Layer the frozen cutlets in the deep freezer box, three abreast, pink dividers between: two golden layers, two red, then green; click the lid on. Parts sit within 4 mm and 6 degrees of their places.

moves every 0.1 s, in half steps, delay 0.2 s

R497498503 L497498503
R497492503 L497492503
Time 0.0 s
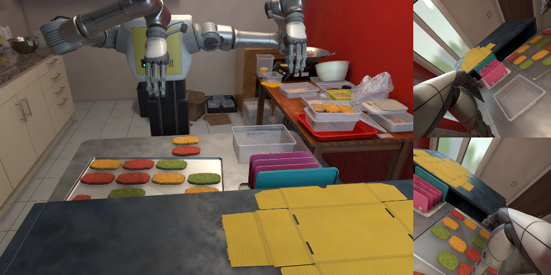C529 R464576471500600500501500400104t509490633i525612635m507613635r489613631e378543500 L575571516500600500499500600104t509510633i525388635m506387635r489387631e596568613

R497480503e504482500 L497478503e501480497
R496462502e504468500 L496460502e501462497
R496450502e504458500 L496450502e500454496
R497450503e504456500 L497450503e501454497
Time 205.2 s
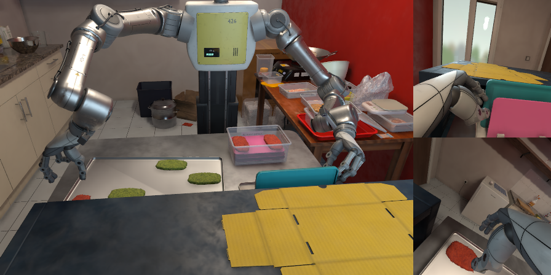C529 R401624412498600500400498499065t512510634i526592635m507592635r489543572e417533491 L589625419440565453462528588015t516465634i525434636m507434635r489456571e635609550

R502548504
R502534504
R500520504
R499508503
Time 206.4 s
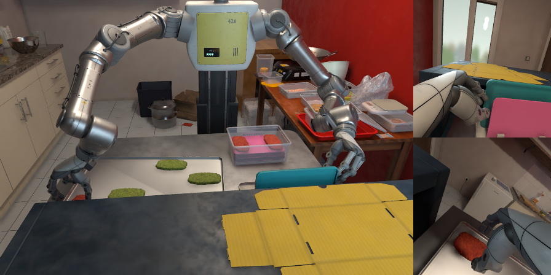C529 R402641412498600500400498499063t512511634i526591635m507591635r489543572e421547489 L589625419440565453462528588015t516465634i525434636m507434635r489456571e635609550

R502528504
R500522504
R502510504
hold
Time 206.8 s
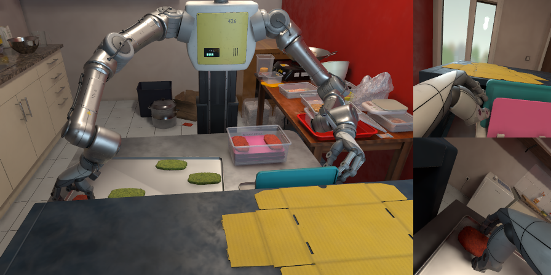C529 R402648412497600500400497498061t512512634i526590635m507590635r489543572e423553489 L589625419440565453462528588015t516465634i525434636m507434635r489456571e635609550

R500504504
Rt500499500
Rt500501500i500498500m500498500
Rt501504500i500495500m500495500
Rt501505500i500495500
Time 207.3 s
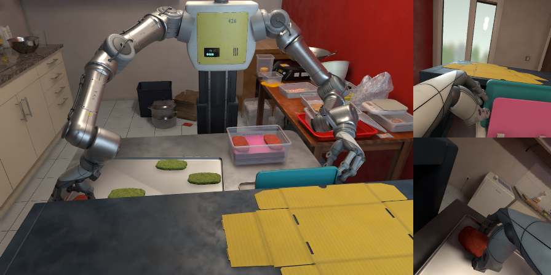C529 R402649412498600500400498498061t512513634i526590635m507590635r489543572e424555489 L589625419440564453462528588015t516465634i525434636m507434635r489456571e635609550

Rt500500501i500495500m500495500
Rt500504500i500499500m500499500r500500499
Rt500508500i500498500m499498500r500500497
Rt501508499m499498499
R500502504t501509499i499497499m500497499r500500497
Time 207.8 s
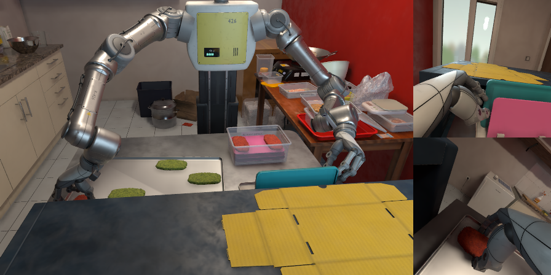C529 R402648412498600500400498498057t512513634i526586636m507586636r489543571e424555489 L589625419440564453462528588015t516465634i525434636m507434635r489456571e635609550

Rt501509499m500496499r500500497
R497498503t500508500i500496500r500500497
R497494503t500508499r500500497
R500476504t500508500r500501497
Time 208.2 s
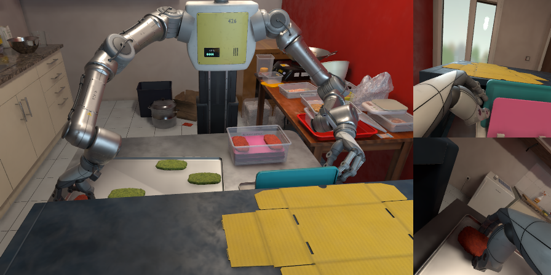C529 R403649412498600500400498498056t513514634i525586635m507586635r489543567e424555489 L589625419440564453462528588015t516465634i525434636m507434635r489456571e635609550

R503454505t500509500
R509438509500504500500t500508500r500501498
R513438514500510500500t500508499r500501498
R523446516500516500500t500508499r500501499
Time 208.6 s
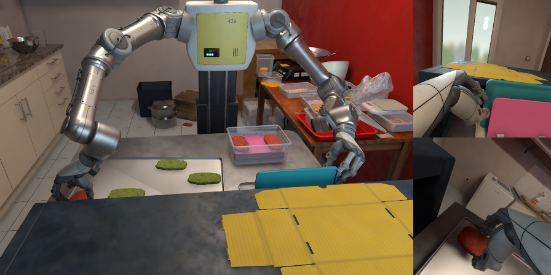C529 R403645412497600500400497498056t513514634i526586636m507586635r489544564e422550489 L589625419440565453462528588015t516465634i525434636m507434635r489456571e635609550

R529456520500520500500t500508499
R540470525500526500500t500508499
R548482533502530499500t500508499
R557488538502536499500t500508499
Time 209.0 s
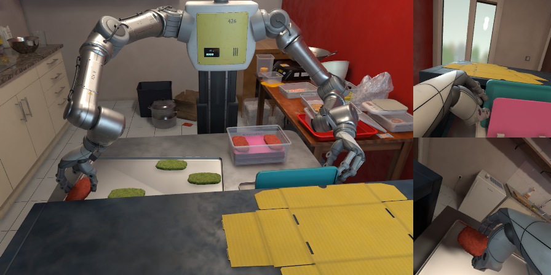C529 R407634415497600500400497508056t513514634i526586636m507586635r489545562e421541489 L589625419440565453462528588015t516465634i525434636m507434635r489456571e635609550

R562490540502538499500t500508500
R563490541500540500500t500508500
R563492541500542500500t500508500
R563492541502542499500t500509499
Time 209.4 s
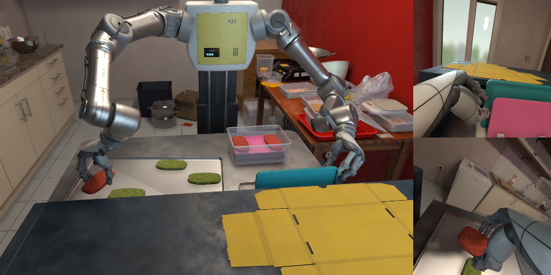C529 R419631423498600500406498535056t513514634i526586636m507586635r489545562e425539488 L589625419440565453462528588015t516465634i525434636m507434635r489456571e635609550

R563494541502540499500t500509499
R562494540502540499500t500508499
R560492540502542499500t500508499e524512495
R561492542501542497500t500508499e519510493
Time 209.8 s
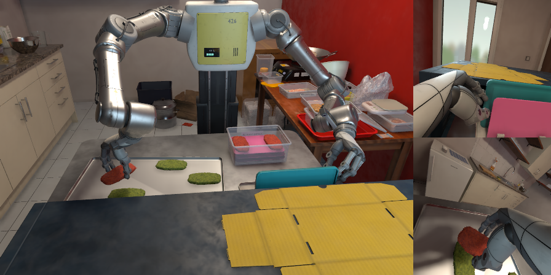C529 R431629430497600501418497558056t513514634i526586636m507586635r489545562e428540487 L589625419440565453462528588015t516465634i525434636m507434635r489456571e635609550

R563492541501540497500t500508499
R561494542502540499500t500508499
R561494542502542499500t500508500
R563492541501542497500t500508500
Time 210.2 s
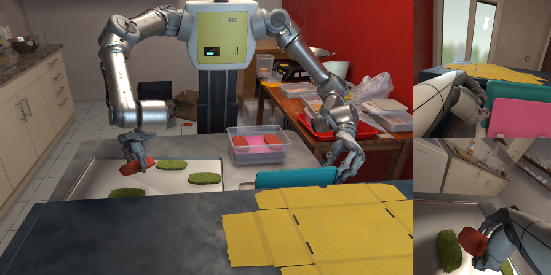C529 R445628438498600501441498581056t513514634i526586636m507586635r489545562e431540486 L589625419440564453462529588015t516465634i525434636m507434635r489456571e634608550

R562492540499540498500t500508500
R563492541499540498500t500508499
R561492542502542499500t500508499
R560492540501542497500t500508499
